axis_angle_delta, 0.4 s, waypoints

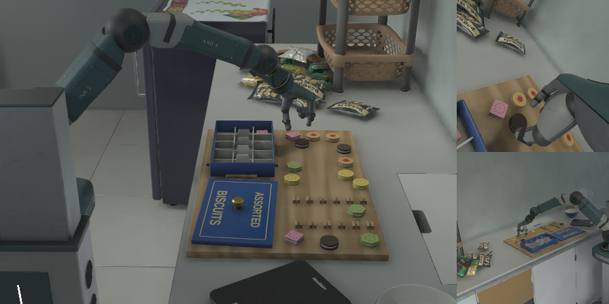R 376 -616 82, 6 -1 -100, 38 -93 3, 28, tips 15 17 124, 15 77 126, 7 44 74. Base. Camera -1228 -470 783, 90 3 -44, 2 -100 -1

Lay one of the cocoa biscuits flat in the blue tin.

position: -0.6 -1.2 -0.1; rotation: 0.20 0.79 0.58 3.0; gripper: 2.9; thumb: 0.0 0.0 0.0; index: 0.0 0.0 0.0; middle: -0.1 0.0 -0.1
base: 0.0 0.0 0.0
